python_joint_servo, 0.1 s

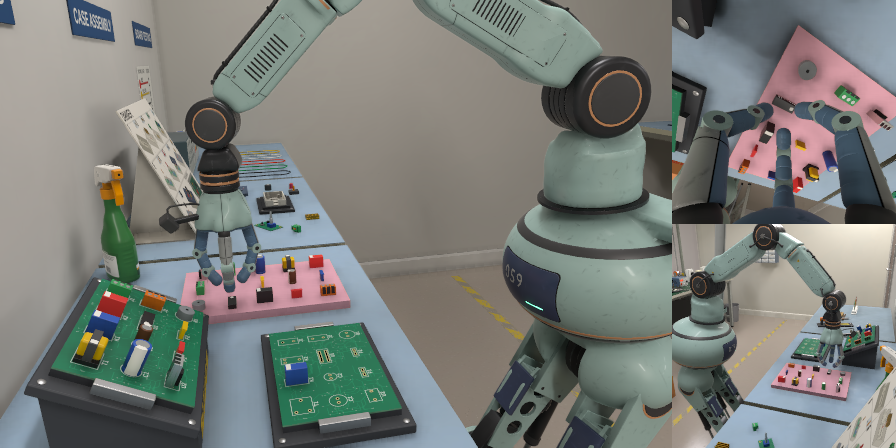R joints 11 45 85 2 44 82, 551 -111 62, 0 0 -100, -8 -100 0, 28, tips 0 -22 146, 19 11 147, -19 11 147. Torso joints 287. Base. Camera 587 687 400, -25 -92 -31, -96 27 -3
arm.servo_j([0.193, 0.779, 1.477, 0.039, 0.766, 1.432])
arm.gripper.move(0.028)
arm.move_thumb(0.000, -0.022, 0.146)
arm.move_index(0.019, 0.011, 0.147)
arm.move_middle(-0.019, 0.011, 0.147)
torso.move(0.287)
base.move(0.000, 0.000, 0.000)

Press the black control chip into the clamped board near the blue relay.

arm.servo_j([0.191, 0.778, 1.478, 0.036, 0.763, 1.436])
arm.move_thumb(0.000, -0.021, 0.147)
arm.move_middle(-0.020, 0.011, 0.147)
